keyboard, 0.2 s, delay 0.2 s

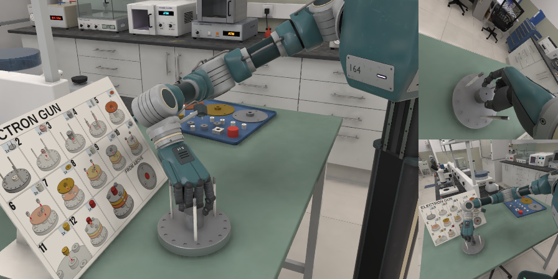R -34 460 685, 1 100 -1, 62 -1 -79, 15, tips 1 25 125, 29 65 125, 7 45 69, -10 42 62, -21 41 56. Base. Camera 523, 0 41 91, 100 1 0

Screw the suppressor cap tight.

> x9 thumb 3 1 -1 index -2 0 0
